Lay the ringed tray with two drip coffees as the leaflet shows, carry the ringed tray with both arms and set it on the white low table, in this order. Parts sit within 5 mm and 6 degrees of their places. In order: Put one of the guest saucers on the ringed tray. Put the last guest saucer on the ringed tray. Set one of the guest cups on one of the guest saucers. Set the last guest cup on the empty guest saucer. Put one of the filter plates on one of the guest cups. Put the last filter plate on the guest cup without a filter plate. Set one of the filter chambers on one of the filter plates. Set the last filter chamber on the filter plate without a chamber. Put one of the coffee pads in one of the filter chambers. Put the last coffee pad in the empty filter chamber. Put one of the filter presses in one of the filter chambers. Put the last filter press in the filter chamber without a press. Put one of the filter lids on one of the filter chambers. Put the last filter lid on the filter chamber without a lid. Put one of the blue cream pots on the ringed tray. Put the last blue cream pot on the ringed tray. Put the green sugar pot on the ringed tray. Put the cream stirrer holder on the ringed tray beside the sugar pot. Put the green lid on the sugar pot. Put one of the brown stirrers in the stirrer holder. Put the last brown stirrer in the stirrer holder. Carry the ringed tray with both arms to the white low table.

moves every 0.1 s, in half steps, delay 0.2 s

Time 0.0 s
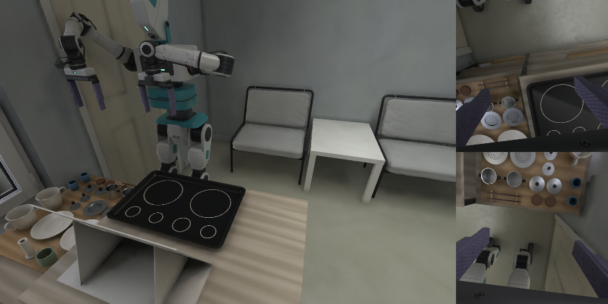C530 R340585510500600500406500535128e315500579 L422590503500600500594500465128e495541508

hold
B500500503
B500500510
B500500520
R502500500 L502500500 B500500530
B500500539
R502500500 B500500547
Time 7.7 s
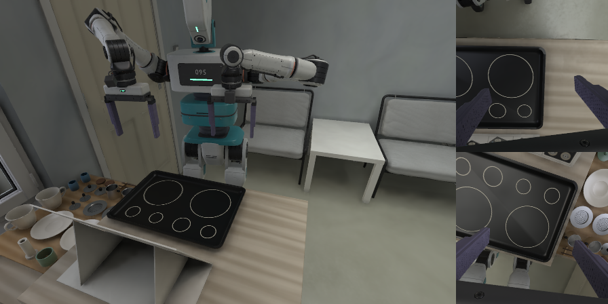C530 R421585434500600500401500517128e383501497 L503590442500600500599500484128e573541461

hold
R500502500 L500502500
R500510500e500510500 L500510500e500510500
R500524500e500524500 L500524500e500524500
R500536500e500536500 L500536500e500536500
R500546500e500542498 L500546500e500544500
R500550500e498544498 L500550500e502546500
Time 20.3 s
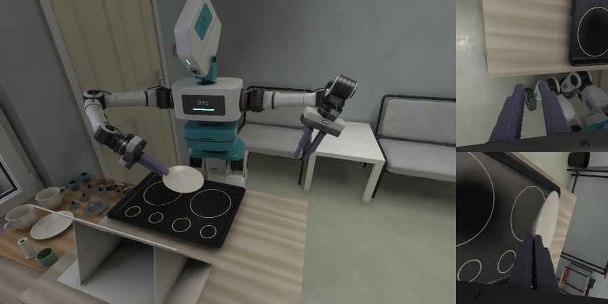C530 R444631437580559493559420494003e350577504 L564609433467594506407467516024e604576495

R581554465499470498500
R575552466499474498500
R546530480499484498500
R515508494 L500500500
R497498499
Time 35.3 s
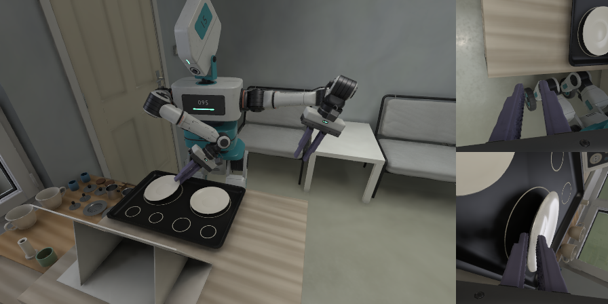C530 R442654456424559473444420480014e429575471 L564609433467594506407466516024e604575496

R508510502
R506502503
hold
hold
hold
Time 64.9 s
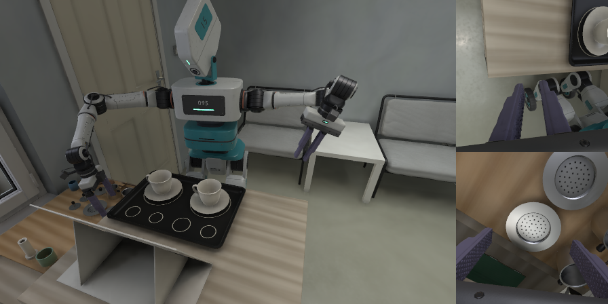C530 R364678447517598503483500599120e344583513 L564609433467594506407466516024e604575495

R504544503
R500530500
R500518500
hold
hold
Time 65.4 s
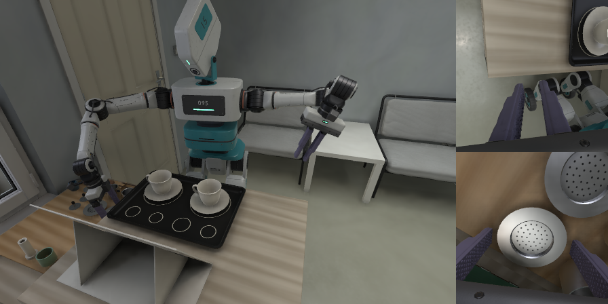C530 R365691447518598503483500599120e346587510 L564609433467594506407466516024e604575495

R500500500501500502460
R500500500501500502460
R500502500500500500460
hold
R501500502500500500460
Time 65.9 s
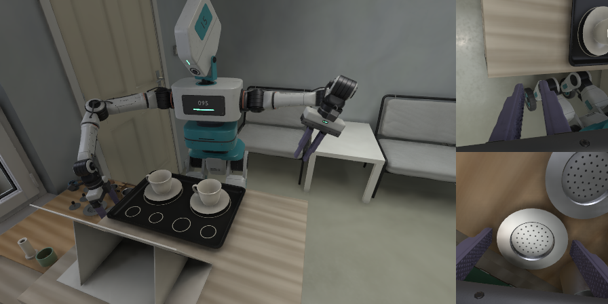C530 R365691447517598503483500599120e346587510 L564609433467594506407466516024e604575495

R501500502500500500490
R500500500500500500490
R500500500500500500490
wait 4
R499472498
R499438498
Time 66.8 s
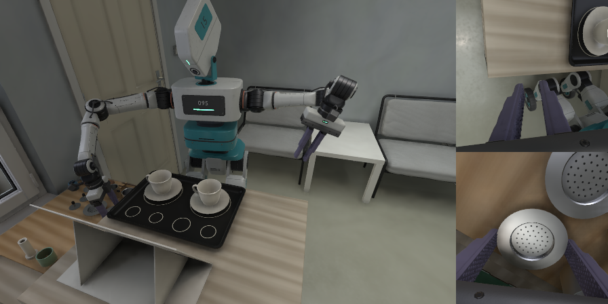C530 R366691448517598503483500599102e346587510 L564609433467594506407466516024e604575495

R500412500
R503402501502500499500e493460520
R506398499e496460514
R516400496e499462512
R531408495
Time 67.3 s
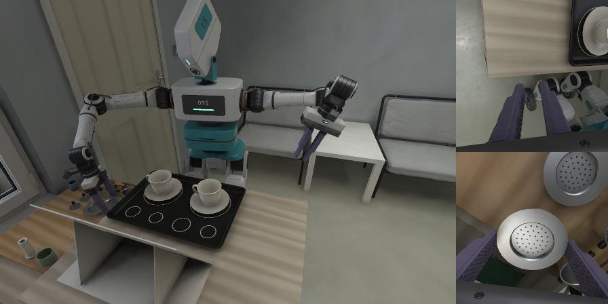C530 R366671447517598503483500599102e343578516 L564609433467594506407466516024e604574496

R548414492
R562420489
R573424488
R579430487
R581436486e526464468
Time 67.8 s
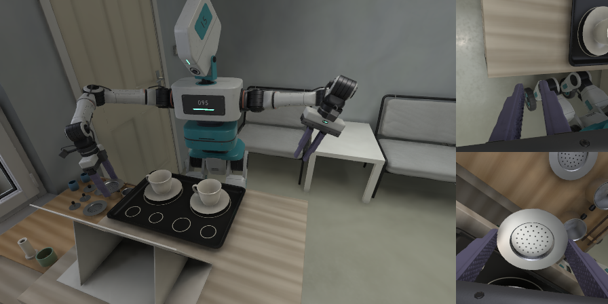C530 R378646445517598503483500599102e346569514 L564609433467594506407466516024e604575495

R585446486e531462465
R590456486
R593466484
R596474485
R601486484
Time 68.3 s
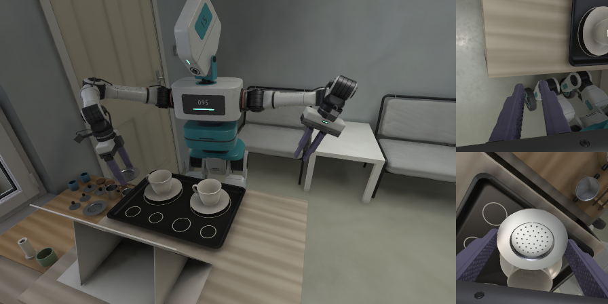C530 R402631441517598504483499599102e355560503 L564609433467594506407466516024e604575495

R604494483e555480450
R604498483e562480451
R605498484
R606500482
R606500482
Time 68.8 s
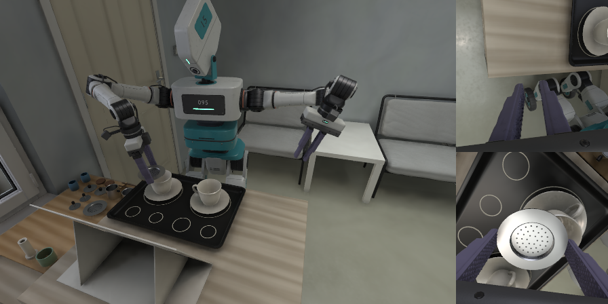C530 R430628437517598504483499599102e371556489 L564609433467594506407467516024e604575495

R607500483
R607500483
R606498482e589498468
R598498484e587498476
R561500490
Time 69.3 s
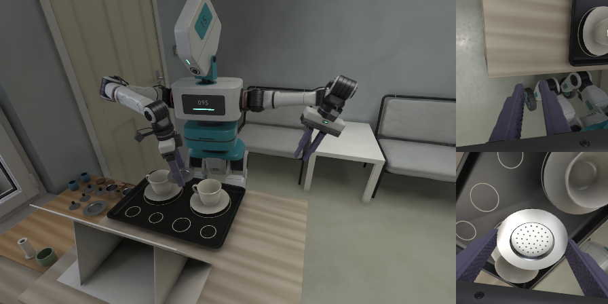C530 R460628432517598504483499599102e395556477 L564609433467594506407467516024e604575495

hold
R499500498499502498500
hold
hold
R519516506
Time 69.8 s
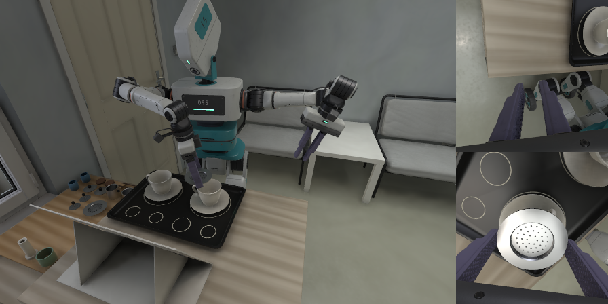C530 R471628430518598503484500599102e401556476 L564609433467594506407466516024e604575495

R538532511
R542538511
R534536509498500501500
R519534506
R506530503
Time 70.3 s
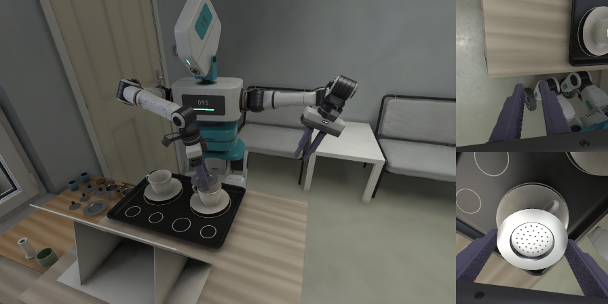C530 R478635432517598503484499599102e407559474 L564609433467594506407466516024e604575495

R500522500
R499514498
hold
hold
R500500500
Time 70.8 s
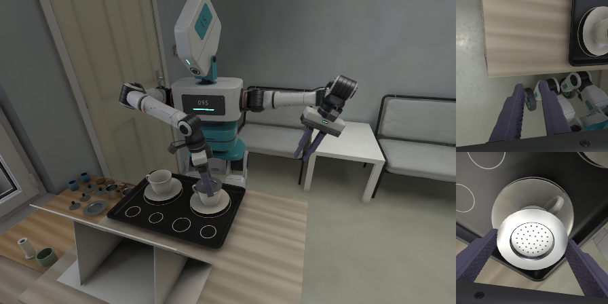C530 R480641433517599503484500599102e408561473 L564609433467594506407466516024e604575495

hold
R500500500500500500515
hold
hold
hold
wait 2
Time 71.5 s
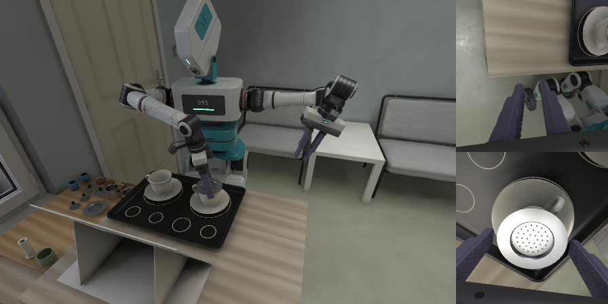C530 R480641433517599503484500599117e408561473 L564609433467594506407466516024e604575495

R492470502
R480444504
R444454510501502502500
R410478514500502504500
R393488517500504504500e415476532
R394490518502504504504e417482536
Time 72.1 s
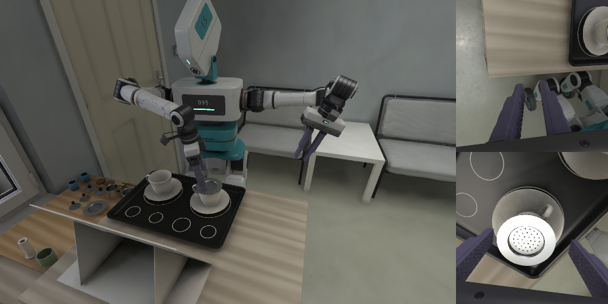C530 R468632434516599502485500599117e397556477 L564609433467594506407466516024e604575495

R394490518502502504500e419488539
R391490518500502504500
R391488518500504504500
R394490518500504504500
R396494517500504504500
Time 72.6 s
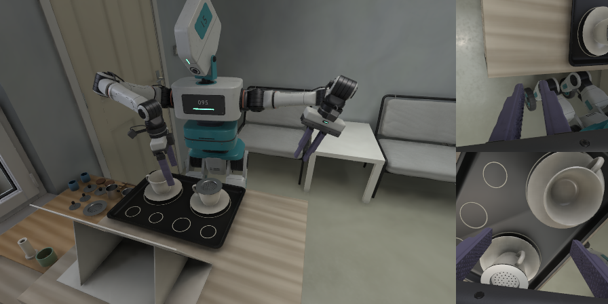C530 R438629439513599501488500599121e374553489 L564609433467594506407466516024e604574496

R396500517503504505500e443504551
R398508517503502505500e448508551
R402518516500502504500e450516547
R404528515500504504500
R406536514500504504500
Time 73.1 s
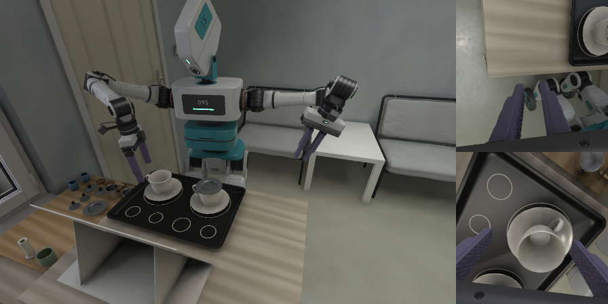C530 R410630444510600501491500600121e357556503 L564609433467594506407466516024e604574496

R408548515500504504500
R411556516500504504500
R412558513500504504500e473528535
R412560513500504504500
R413562515500502504500
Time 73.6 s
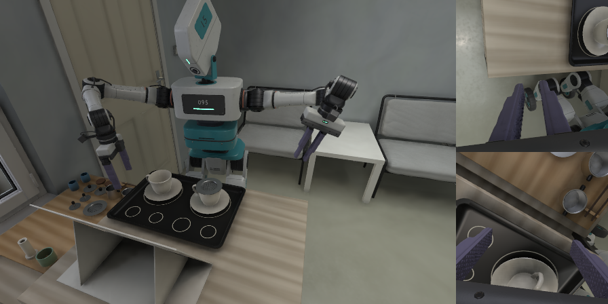C530 R384644448507600500495500600121e347565515 L564609433467594506407466516024e604574496

R411562516500502504500e478546530
R410560514500504504500
R410562514500504504500
R413562515498504505500
R413562515498504505500
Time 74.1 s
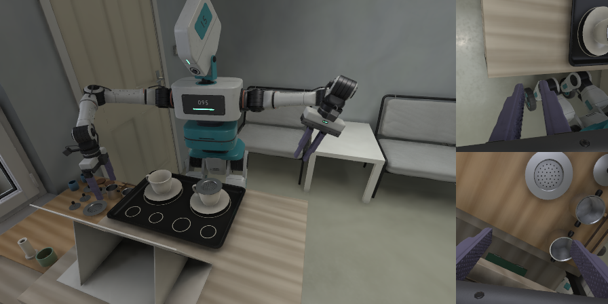C530 R359661452504600501497500600121e341575523 L564609433467594506407466516024e604575496

R412560513500504504500
R418556512500504504500
R450534509
R484510504
hold
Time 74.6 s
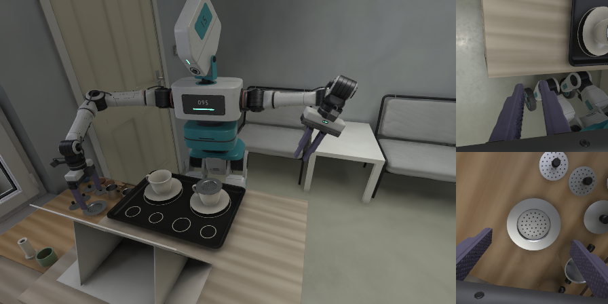C530 R338676456501600501501499600121e339581526 L564609432467594506407466516024e604575496

hold
hold
hold
R499530498
R499558498
R498562501
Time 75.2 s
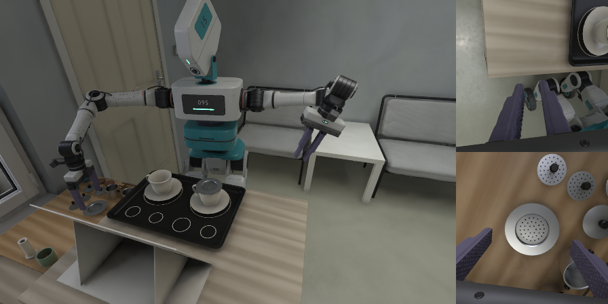C530 R338676456500600500501500600121e340582525 L564609433467594506407466516024e604575495

R498550501
R500536500
R500524500
R500512500
hold
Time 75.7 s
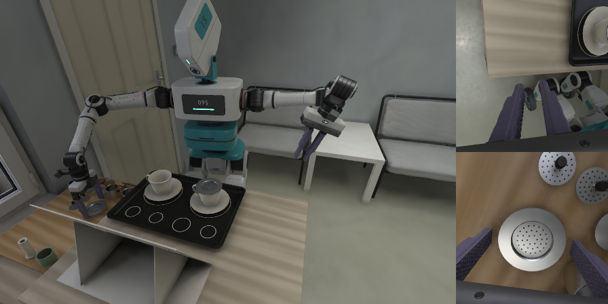C530 R338690456500600500501500600121e341586521 L564609433467594506407466516024e604575496

hold
R500500500500500500460
R500500500500500500460
R500500500500500500460
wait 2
R500500500500500500460
R500500500500500500490
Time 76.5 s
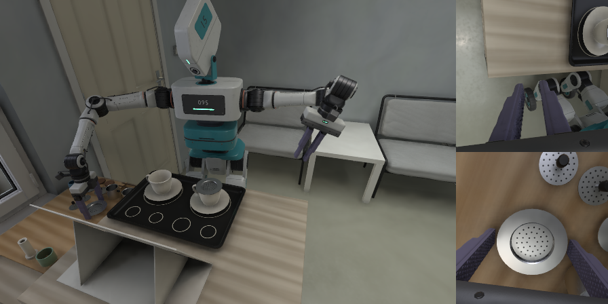C530 R338691456500600500501500600103e341586521 L564609433467594506407466516024e604575496

R500500500500500500490
R500500500500500500490
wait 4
R500472500
R500442500
R502420499
R505412497
R521418489500496500500
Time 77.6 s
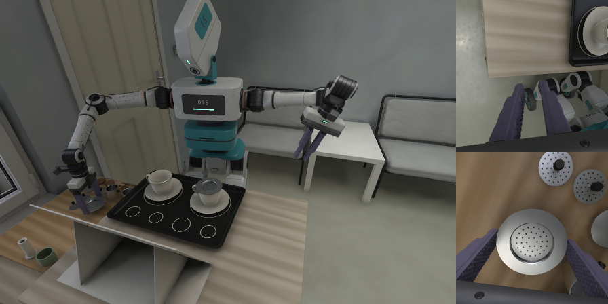C530 R338680456500600500500500600103e340583525 L564609433467594506407466516024e604575496

R541428480500492500500
R561442470503488501500
R575452462502484499500
R580456459500484500500e518474454
R583456460500484500500e522472452
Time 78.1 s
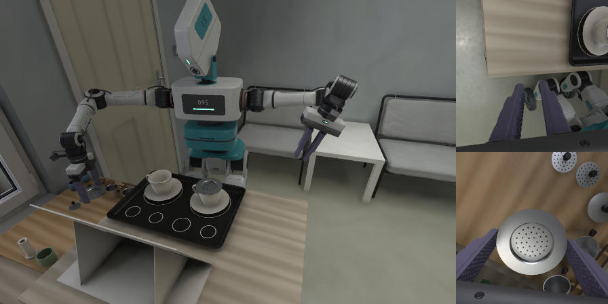C530 R351662449500600500492500600103e341578522 L564609433467594506407466516024e604575496

R583456464500484500500e525472453
R583456469499484498500
R583456478499484498500
R585456486501486497500
R586456495502484499500
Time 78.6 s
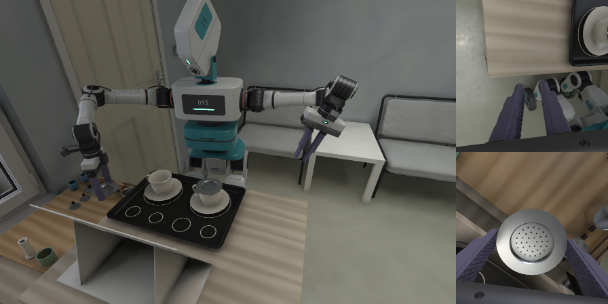C530 R374649440500600500477500597103e347570510 L564609433467594506407466516024e604575495

R587456501500484500500
R586458508500484500500
R587458514499484498500e526470477
R589456518499484498500
R590456520502484499500
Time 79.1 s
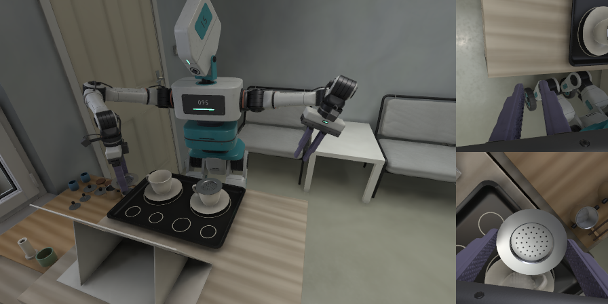C530 R398637441500600500462500593103e354564502 L564609432467594506407466516024e604574495

R589456522502484499500
R583460519500486500500
R550476512500492500500
R516492505
R500500500501500497500
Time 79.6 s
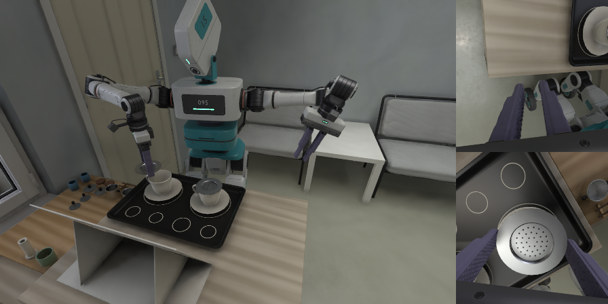C530 R420627446499600500450500587103e363557495 L564609433467594506407466516024e604574496

hold
R503504501
R514520509
R525538516e507504492
R527544517e509506488
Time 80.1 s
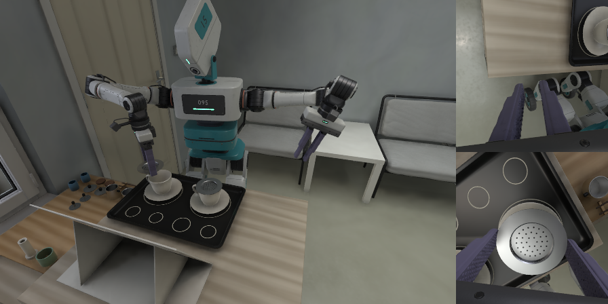C530 R421628447500600500451500587103e363558495 L564609433467594506407466516024e604574496

R525540514e507512487
R514536509e502512492
R504532503e500510496
R500522500
R500514500
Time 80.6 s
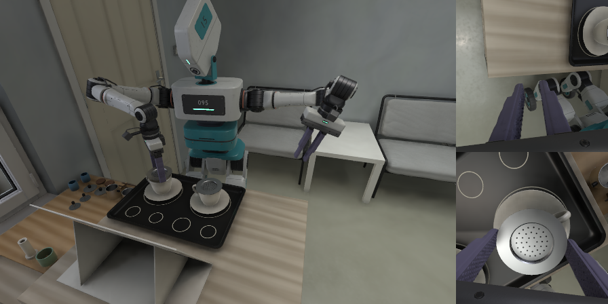C530 R426639450500600500451500587103e365560492 L564609433467594506407466516024e604575495

hold
hold
hold
R500500500500500500514
hold
hold
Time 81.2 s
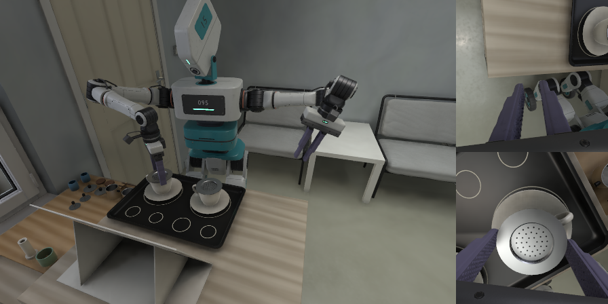C530 R426641450500600500450500587103e365561492 L564609433467594506407466516024e604575495

hold
hold
hold
R496472502
R485446506501500497500
R457452517501502497500
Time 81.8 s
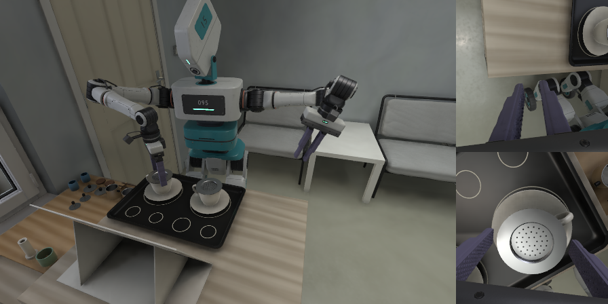C530 R426639450500600500450500587117e365560493 L564609432467594506407466516024e604575495

R426472526503504496500
R412480534504506495500e439510572
R410484535503506496461e443512576
R413490533503504496500e449520575
R413500533503504496500e457528571
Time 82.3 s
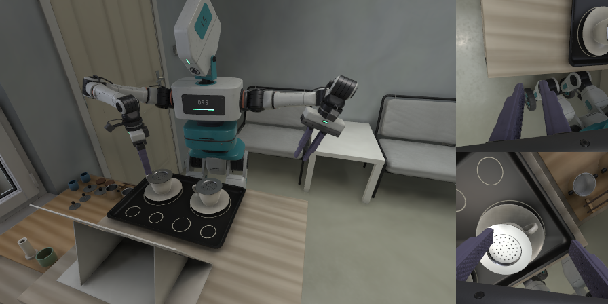C530 R407630457504600501454501589117e350561510 L564609433467594506407466516024e604574496

R417510531504506498500
R420520529504506498500
R425532529503504496500
R426542526503504496500
R430554526503506496500
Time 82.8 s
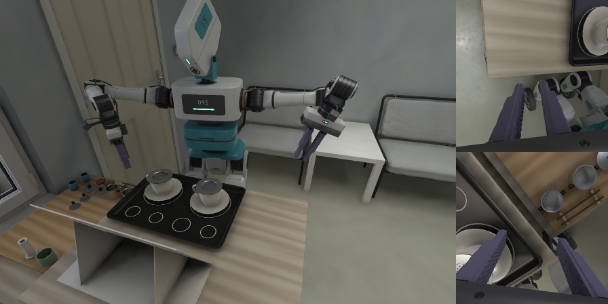C530 R384634466509600503458501591078e340571529 L564609433467594506407466516024e604575496

R434564524503506496500
R435568523503504496500
R436570525504504498500
R438570524503506496500
R437570522501506497500
